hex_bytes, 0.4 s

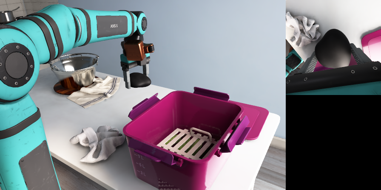R -46 373 884, 0 100 0, 72 0 70, 86. Camera 606, -3 44 90, 100 6 0

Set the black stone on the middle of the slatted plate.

33273477B8008008004F1
